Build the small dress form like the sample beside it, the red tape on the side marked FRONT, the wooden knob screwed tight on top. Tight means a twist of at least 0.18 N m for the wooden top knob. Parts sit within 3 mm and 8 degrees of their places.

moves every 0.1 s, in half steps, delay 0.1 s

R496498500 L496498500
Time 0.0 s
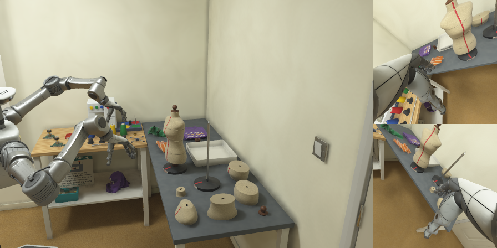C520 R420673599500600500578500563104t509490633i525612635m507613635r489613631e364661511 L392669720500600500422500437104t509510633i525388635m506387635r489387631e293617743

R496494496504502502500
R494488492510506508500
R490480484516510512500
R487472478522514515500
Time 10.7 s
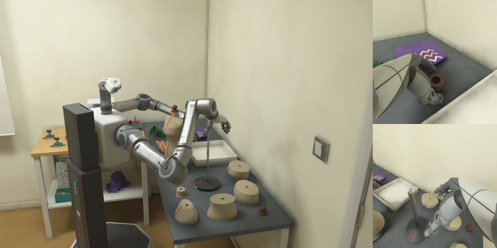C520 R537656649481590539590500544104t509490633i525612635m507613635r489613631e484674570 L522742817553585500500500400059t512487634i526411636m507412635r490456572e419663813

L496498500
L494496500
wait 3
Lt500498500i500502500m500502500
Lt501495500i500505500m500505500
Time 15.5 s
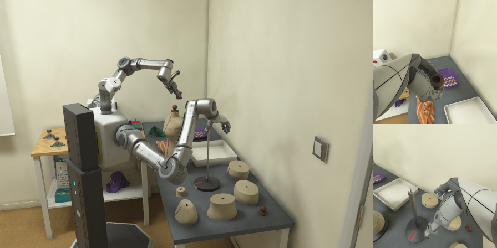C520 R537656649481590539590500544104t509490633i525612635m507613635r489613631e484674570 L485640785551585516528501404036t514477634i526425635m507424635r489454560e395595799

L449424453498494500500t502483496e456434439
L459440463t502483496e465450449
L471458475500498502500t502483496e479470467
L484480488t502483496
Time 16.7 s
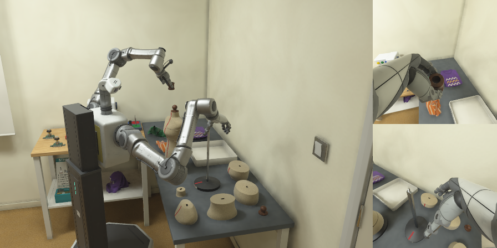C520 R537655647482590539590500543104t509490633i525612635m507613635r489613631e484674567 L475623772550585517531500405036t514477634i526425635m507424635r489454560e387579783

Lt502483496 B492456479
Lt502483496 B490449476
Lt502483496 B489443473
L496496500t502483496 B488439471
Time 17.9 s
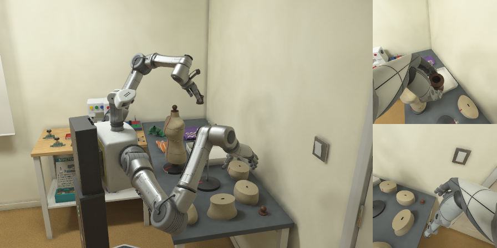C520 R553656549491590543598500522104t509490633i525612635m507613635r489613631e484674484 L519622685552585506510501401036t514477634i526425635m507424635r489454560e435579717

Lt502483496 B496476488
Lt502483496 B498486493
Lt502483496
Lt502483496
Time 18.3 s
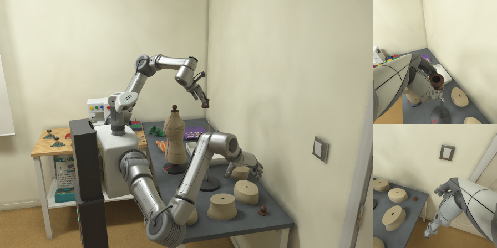C520 R554656533492590543598500519104t509490633i525612635m507613635r489613631e482674471 L525622670552585504506501400036t514477634i526425635m507424635r489454560e442580706

Lt502483496
Lt502483496
hold
hold
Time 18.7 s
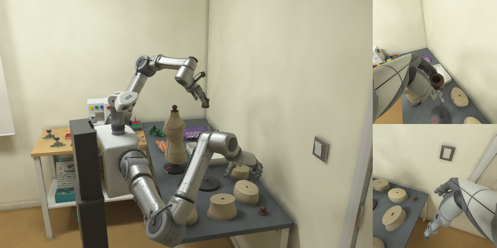C520 R553655534492590543598500519104t509490633i525612635m507613635r489613631e482674471 L525623671552585504506500400036t514477634i526425635m507424635r489454560e442580705

hold
hold
L488520502500494500500
L482542496498486498500e508496482
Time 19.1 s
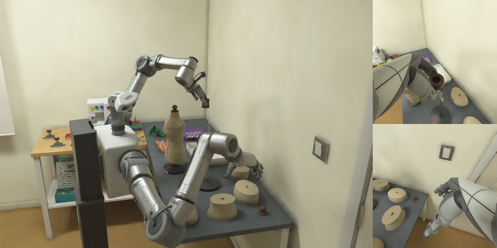C520 R554656533492590543598500519104t509490633i525612635m507613635r489613631e482674471 L525623670552585504506501400036t514477634i526425635m507424635r489454560e442579705

L478558489500478498500e509490464
L476558481500474500500e519492456
L475546475500478502500
L479528477500484500500
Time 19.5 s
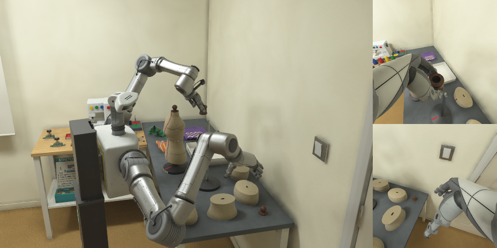C520 R554656533492590543598500519104t509490633i525612635m507613635r489613631e482674471 L521633668552585511520500402036t514477634i526425635m507424635r489454560e444578699

L486512488500492500500
L492502496
hold
hold
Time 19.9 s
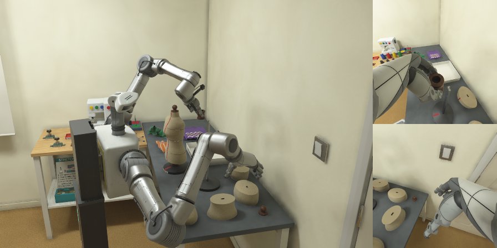C520 R554656533492590543598500519104t509490633i525612635m507613635r489613631e482674471 L519637665551585515527500404036t514477634i526425635m507424635r489454560e446578696

L520502507
L542506513
L552512515500500502500
L546514513
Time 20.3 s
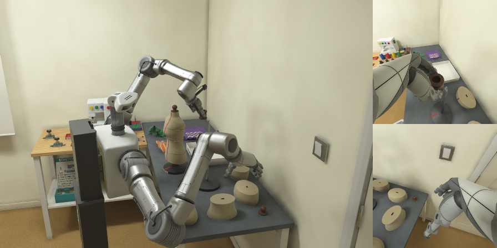C520 R553656533492590543598500519104t509490633i525612635m507613635r489613631e482674471 L523638666551585515527500404036t514477634i526425635m507424635r489454560e449579695

L526518507
L508522504
L498514502
hold
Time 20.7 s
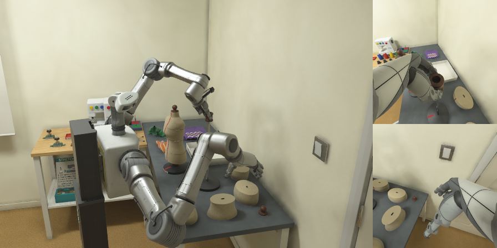C520 R554656533492590543598500519104t509490633i525612635m507613635r489613631e482674471 L530642668550585515527501404036t514477634i526425635m507424635r489454560e454583695

hold
L496500502
L496502502498500498500
L494502502
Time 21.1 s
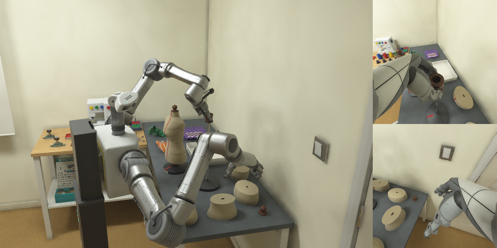C520 R554656533492590543598500519104t509490633i525612635m507613635r489613631e482674471 L530643668550585515527501404036t514477634i526425635m507424635r489454560e454583695

L494504502
L496506500
L498508500
L498508500
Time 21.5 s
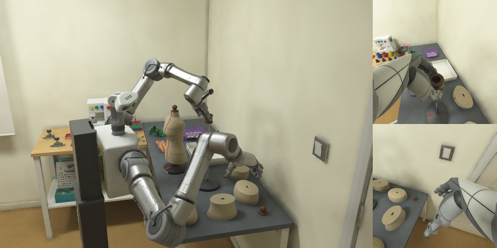C520 R554656533492590543598500519104t509490633i525612635m507613635r489613631e482674471 L530644668551585514527500404036t514477634i526425635m507424635r489454560e454583696

L496508502
L496506502
L496506502
L496506500
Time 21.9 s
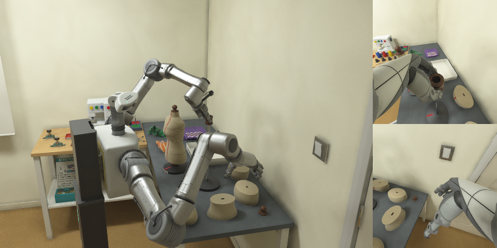C520 R554656533492590543598500519104t509490633i525612635m507613635r489613631e482674471 L530646668551585514527500404036t514477634i526425635m507424635r489454560e455584696

L498504500
hold
hold
L496498502
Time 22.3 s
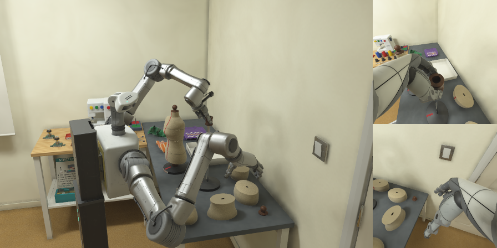C520 R554656533492590543598500519104t509490633i525612635m507613635r489613631e482674471 L530647668551585514527500404036t514477634i526425635m507424635r489454560e456584696

hold
hold
L496526500500498500500
L496558500e526514489
L498588502502496500500
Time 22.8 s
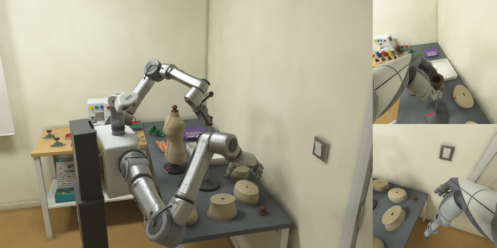C520 R553656533492590543598500519104t509490633i525612635m507613635r489613631e482674471 L530648668551585514527500404036t514477634i526425635m507424635r489454560e456584696

L498604500502496500500
L496614502500494500500
L496614500500494500500
L496614502500494500500
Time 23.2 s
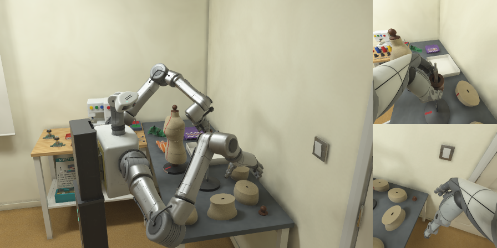C520 R554656533492590543598500519104t509490633i525612635m507613635r489613631e482674471 L530669668550585517530501405036t514477634i526425635m507424635r489454560e465591694

L496612500500496500500e555556479
L496612500500496500500e553560477
L496614500500496500500e555566479
L498614502498494500500e555574479
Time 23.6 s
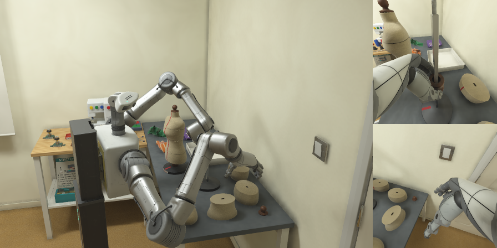C520 R554656533492590543598500519104t509490633i525612635m507613635r489613631e482674471 L530693668550585519534501406036t514477634i526425635m507424635r489454560e477602690

L498612502498494500500
L498612500500494500500
L496608500500496500500
L496594500500496500500
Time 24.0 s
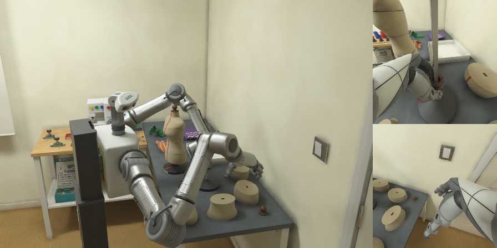C520 R554656533492590543598500519104t509490633i525612635m507613635r489613631e482674471 L530717668549585521538501407036t514477634i526425635m507424635r489454560e487618686

L496574500
L496548502
R496498500 L496530502
L498512500
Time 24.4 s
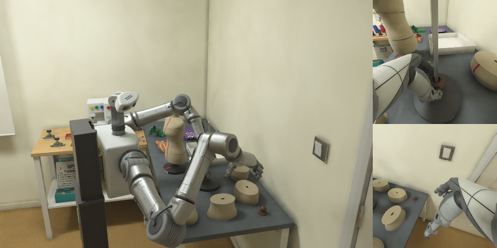C520 R554656533492590543598500519104t509490633i525612635m507613635r489613631e482674471 L530734668548585522540501408036t514477634i526425635m507424635r489454560e493630683

L498504500
hold
hold
Lt502491499i499504499m500504499
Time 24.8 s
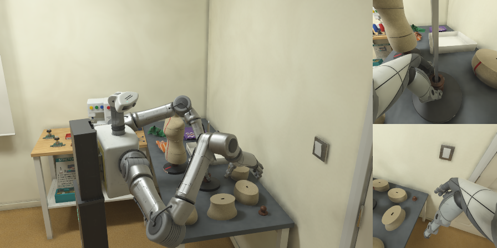C520 R554656533492590543598500519104t509490633i525612635m507613635r489613631e482674471 L530735668548585522539501408038t514478634i526424635m507423635r489454560e494632683

Lt500501500i500501500m500501500
Li500499500m500499500
hold
Lt500500499i500499500m500499500
Lt500501500i500499500m500499500
Lt499504500i500495500m500494500r500500501
Lt499508501i500490500m500491500r500502505
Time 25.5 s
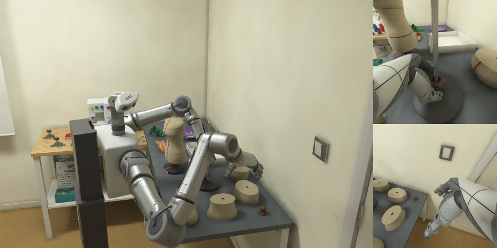C520 R554656533492590543598500519104t509490633i525612635m507613635r489613631e482674471 L530736668548585522539501408041t514480633i526423636m507422635r489454560e494632683

Lt499508500i500490500m500491500r500503507
Lt499504500i499493500r500503507
Lr500501506
hold
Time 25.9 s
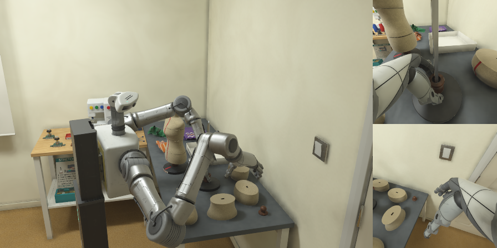C520 R554656533492590543598500519104t509490633i525612635m507613635r489613631e482674471 L530736668548585522539501408059t512487634i526412636m507412635r489457568e494632683

L490486498
L478462493r500500501
L464436485
L451418479
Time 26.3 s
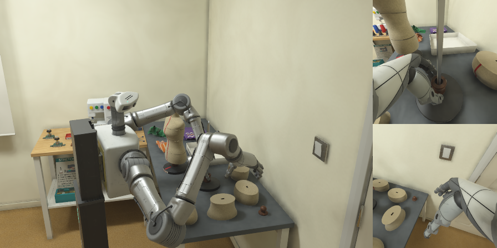C520 R554656533492590543598500519104t509490633i525612635m507613635r489613631e482674471 L527731667548585522539501408059t512487634i525411636m507412635r489457571e493629683

L446406481
L446400487500502500500e458418505
L450396495500506500500
L452394501500508500500
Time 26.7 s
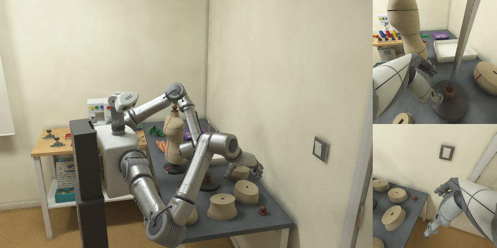C520 R554656533492590543598500519104t509490633i525612635m507613635r489613631e482674471 L517712663549585521538501407059t512487634i525411636m507412635r489457571e486614684

L454392505500510500500
L454394507500512500500
L452394511500512500500
L450396515500512500500e419432538
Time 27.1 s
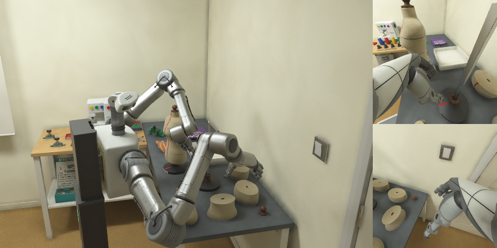C520 R554656533492590543598500519104t509490633i525612635m507613635r489613631e482674471 L508690664551584516530500405059t512487634i525411636m507412635r489457571e473598690

L449398521502512500500e411436542
L449400525502512500500e405446550
L447402529500512500500
L445404533500514500500
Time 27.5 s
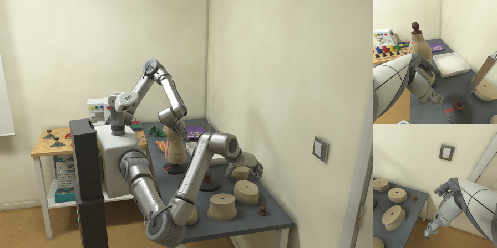C520 R554656533492590543598500519104t509490633i525612635m507613635r489613631e482674471 L498669668552584512521500402059t512487634i525411636m507412635r489457571e454584700

L445408541500516498500
L443412549500516498500
L441418557500516500500e378508581
L440424566502516500500e372524583
